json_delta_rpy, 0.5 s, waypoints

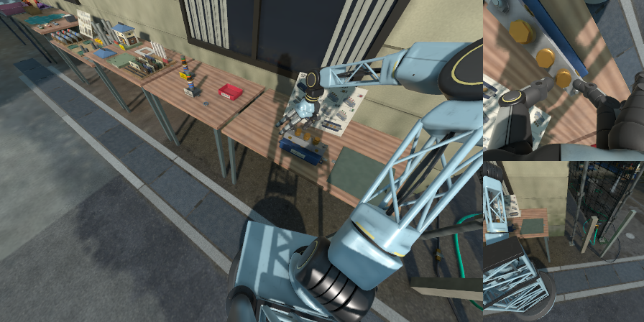R 740 57 994, -1 0 -100, -42 91 0, 35, tips 0 -30 176, 30 125 157, 0 28 178, -30 124 157. Base. Camera 10 220 1626, 56 13 -82, 23 -97 0

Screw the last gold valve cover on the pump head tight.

{"arm": {"position": {"x": 0.0, "y": 0.0, "z": -6.0}, "rotation": {"roll": 0.6, "pitch": -0.5, "yaw": 54.5}, "grip": 0.17, "thumb": {"thumb_x": 0.0, "thumb_y": 5.2, "thumb_z": 0.0}, "index": {"index_x": 0.0, "index_y": -0.5, "index_z": 0.6}, "middle": {"middle_x": 0.0, "middle_y": -5.2, "middle_z": 0.0}, "ring": {"ring_x": 0.0, "ring_y": 0.2, "ring_z": -0.1}}}
